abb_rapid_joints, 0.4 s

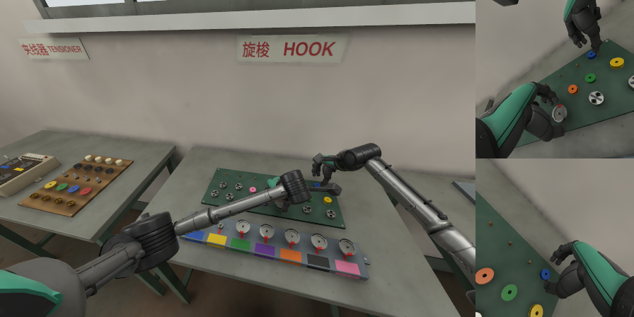R joints 51 31 -42 79 40 -64 17, 636 -186 56, 0 0 -100, 98 22 0, 42, tips 15 18 124, 24 75 125, 6 75 126, -10 40 66, -21 39 60. L joints 49 9 -63 93 8 -93 70, 505 -46 46, 1 0 -100, -99 -16 -1, 48, tips 15 -15 124, 24 -79 125, 6 -79 126, -10 -40 66, -22 -39 60. Torso joints 278. Base. Camera 126 19 524, 76 18 -62, 21 -98 -2
T_ROB_R: MoveAbsJ [51.4,31.4,-42.3,78.7,39.7,-64.1,16.9], vmax, fine, tool0;
T_ROB_R: g_MoveTo 41.9;
T_ROB_R: Set_thumb [15.3,18.2,124.5];
T_ROB_R: Set_index [24.1,74.9,125.4];
T_ROB_R: Set_middle [6.4,75.4,125.5];
T_ROB_R: Set_ring [-9.9,40.5,66.1];
T_ROB_R: Set_little [-21.3,39.2,59.6];
T_ROB_L: MoveAbsJ [49.3,8.6,-62.7,92.6,7.6,-93.2,69.6], vmax, fine, tool0;
T_ROB_L: g_MoveTo 48.3;
T_ROB_L: Set_thumb [15.3,-15.3,124.2];
T_ROB_L: Set_index [24.0,-78.7,125.3];
T_ROB_L: Set_middle [6.1,-78.5,125.6];
T_ROB_L: Set_ring [-10.2,-40.4,65.8];
T_ROB_L: Set_little [-21.8,-38.6,59.8];
Set_torso [277.5];
Set_base [0.0,0.0,0.0];

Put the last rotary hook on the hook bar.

T_ROB_R: MoveAbsJ [49.5,30.5,-42.9,76.2,38.6,-60.6,16.4], vmax, fine, tool0;
T_ROB_R: g_MoveTo 30.3;
T_ROB_R: Set_thumb [15.4,23.9,124.0];
T_ROB_R: Set_index [23.1,71.2,124.9];
T_ROB_R: Set_middle [6.4,70.4,125.0];
T_ROB_R: Set_little [-21.0,39.3,59.7];
T_ROB_L: MoveAbsJ [48.4,8.6,-63.3,91.3,6.8,-91.4,70.1], vmax, fine, tool0;
T_ROB_L: Set_thumb [15.3,-15.1,124.2];
T_ROB_L: Set_index [24.0,-78.1,125.3];
T_ROB_L: Set_ring [-10.2,-39.9,65.5];
T_ROB_L: Set_little [-21.5,-38.6,59.8];
Set_base [0.0,-0.1,0.0];
